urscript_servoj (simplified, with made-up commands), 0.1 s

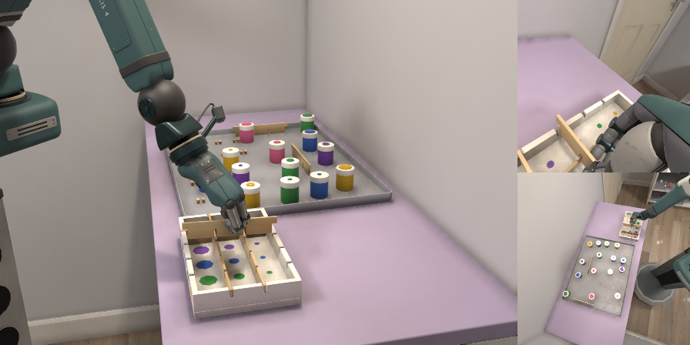R joints 88 38 117 -8 35, 109 -533 72, 35 -1 -94, -43 -89 -15, 0, tips 15 29 126, 20 46 120, 5 41 112. Torso joints 659. Base. Camera -596 -1022 504, 79 49 -37, 52 -85 -2
servoj([1.5378, 0.6676, 2.0396, -0.1443, 0.6139])
rq_move(255)
set_thumb([0.015, 0.029, 0.126])
set_index([0.020, 0.046, 0.120])
set_middle([0.005, 0.041, 0.112])
set_torso([0.659])
set_base([0.000, 0.000, 0.0000])

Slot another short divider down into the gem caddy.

servoj([1.5388, 0.6940, 2.0334, -0.1710, 0.6063])
rq_move(254)
set_thumb([0.014, 0.036, 0.124])
set_index([0.020, 0.045, 0.119])
set_middle([0.005, 0.039, 0.110])
set_base([0.000, 0.000, -0.0004])
